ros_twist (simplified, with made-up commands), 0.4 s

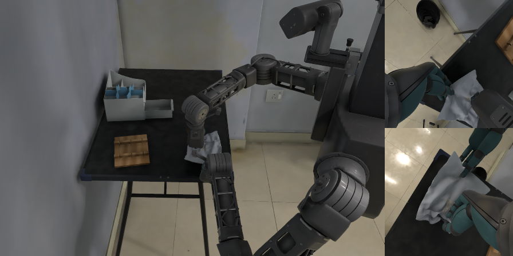R 524 -146 835, 22 -75 -63, -18 60 -78, 8, tips 15 31 124, 15 63 125, 7 44 73, -10 41 65. L 451 -35 826, 27 -93 -26, -13 -30 94, 0, tips 18 -46 125, 22 -58 128, 5 -38 121, -13 -47 122. Base. Camera 175 897 1737, 27 -74 -61, -94 -35 2

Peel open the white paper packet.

right_twist: {linear: {x: -0.001, y: 0.004, z: 0.011}, angular: {x: 0.67, y: 0.21, z: 0.00}}
right_gripper: {position: 0.007}
right_thumb: {thumb_x: -0.001, thumb_y: 0.003, thumb_z: 0.001}
right_index: {index_x: 0.001, index_y: -0.003, index_z: 0.000}
right_middle: {middle_x: 0.000, middle_y: 0.000, middle_z: 0.000}
right_ring: {ring_x: 0.000, ring_y: 0.000, ring_z: 0.000}
left_twist: {linear: {x: 0.000, y: 0.000, z: 0.000}, angular: {x: 0.00, y: 0.00, z: 0.00}}
left_gripper: {position: 0.000}
left_thumb: {thumb_x: 0.000, thumb_y: 0.000, thumb_z: 0.000}
left_index: {index_x: 0.000, index_y: 0.000, index_z: 0.000}
left_middle: {middle_x: 0.000, middle_y: 0.000, middle_z: 0.000}
left_ring: {ring_x: 0.000, ring_y: 0.000, ring_z: 0.000}
cmd_vel: {linear: {x: 0.000, y: 0.000}, angular: {z: 0.000}}
